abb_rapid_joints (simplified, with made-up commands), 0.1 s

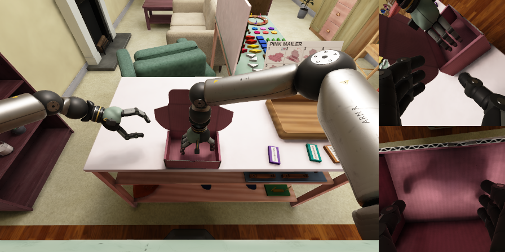R joints 93 11 -117 90 -64 3 80, 506 -34 846, -1 0 -100, 2 100 0, 110, tips 0 -65 145, 23 63 146, 0 63 147, -23 63 146. L joints 80 65 -101 97 -31 40 86, 533 189 967, 5 -86 -51, -64 36 -68, 49, tips 0 34 145, 23 -33 147, 0 -33 147, -23 -33 147. Torso joints 765. Base. Head 0 52. Camera 130 3 1485, 62 0 -79, 0 -100 0
T_ROB_R: MoveAbsJ [92.7,11.1,-116.9,90.1,-63.6,2.9,80.4], v10, fine, tool0;
T_ROB_R: g_MoveTo 110.4;
T_ROB_R: Set_thumb [0.0,-65.0,145.0];
T_ROB_R: Set_index [23.0,63.3,146.2];
T_ROB_R: Set_middle [0.0,63.1,146.8];
T_ROB_R: Set_ring [-23.0,62.8,146.4];
T_ROB_L: MoveAbsJ [80.1,65.0,-101.0,96.8,-30.9,40.2,85.5], v10, fine, tool0;
T_ROB_L: g_MoveTo 49.2;
T_ROB_L: Set_thumb [0.0,34.4,144.8];
T_ROB_L: Set_index [23.0,-33.0,146.8];
T_ROB_L: Set_middle [0.0,-32.5,146.9];
T_ROB_L: Set_ring [-23.0,-32.9,146.8];
Set_torso [764.6];
Set_base [0.0,0.0,0.0];
Set_head [0.0,51.7];

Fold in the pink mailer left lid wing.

T_ROB_R: MoveAbsJ [92.7,11.1,-117.0,90.1,-63.6,2.8,80.4], v10, fine, tool0;
T_ROB_R: g_MoveTo 110.1;
T_ROB_R: Set_thumb [0.0,-65.6,144.6];
T_ROB_R: Set_index [23.0,63.4,146.1];
T_ROB_R: Set_middle [0.0,63.0,146.9];
T_ROB_R: Set_ring [-23.0,63.2,146.3];
T_ROB_L: MoveAbsJ [74.8,61.4,-97.4,87.3,-26.9,48.0,97.2], v400, fine, tool0;
T_ROB_L: g_MoveTo 49.3;
T_ROB_L: Set_thumb [0.0,34.7,144.8];
T_ROB_L: Set_index [23.0,-33.1,146.8];
T_ROB_L: Set_middle [0.0,-32.6,146.9];
T_ROB_L: Set_ring [-23.0,-33.1,146.7];
Set_base [0.3,0.0,0.0];
Set_head [-0.1,51.7];
